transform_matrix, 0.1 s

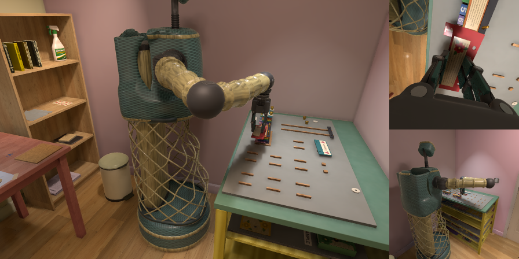R 532 -224 132, 0 -1 -100, 99 -15 0, 31. Base. Camera 469 -1342 632, -20 88 -43, 97 23 0
matrix: 0.151 0.988 0.001 0.532 0.988 -0.151 -0.006 -0.224 -0.006 0.002 -1.000 0.132; gripper: 0.031
base: 0.000 0.000 0.000

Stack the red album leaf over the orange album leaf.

matrix: 0.125 0.992 -0.003 0.546 0.992 -0.125 0.002 -0.172 0.002 -0.003 -1.000 0.131; gripper: 0.022
